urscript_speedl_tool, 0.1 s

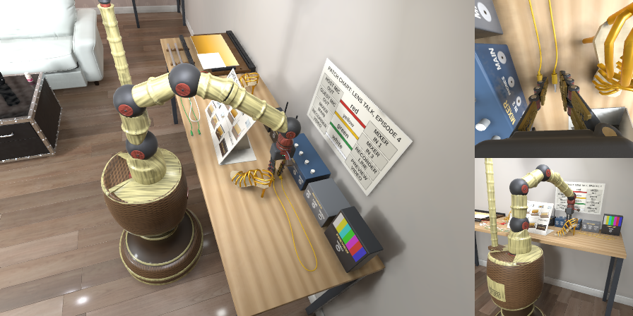R 251 937 743, -1 100 1, -98 -1 -22, 26. Base. Camera 1854, 6 75 66, 100 -8 0

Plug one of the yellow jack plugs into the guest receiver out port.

speedl(in_tool([0.015, 0.005, 0.076, 0.00, 0.00, 0.00]), a=5)
rq_move(205)
set_base([0.000, 0.000, 0.00])
